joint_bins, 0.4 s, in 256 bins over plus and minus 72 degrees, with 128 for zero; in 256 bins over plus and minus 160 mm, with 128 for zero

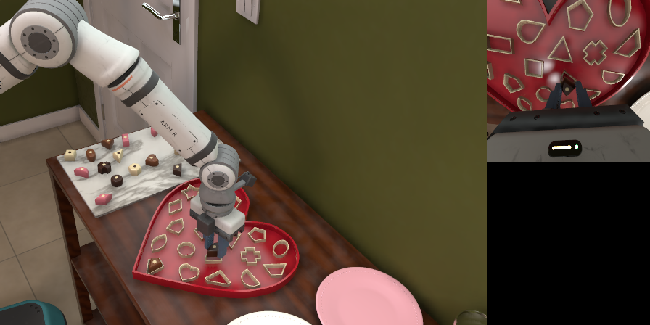R joints 28 47 91 0 42 -53, 587 -275 826, 1 -1 -100, 43 -90 1, 27. Torso joints 482. Base. Camera 270 -938 1657, 38 68 -63, 90 -43 8

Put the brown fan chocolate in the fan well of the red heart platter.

128 130 128 128 126 128 58 128 128 128 128
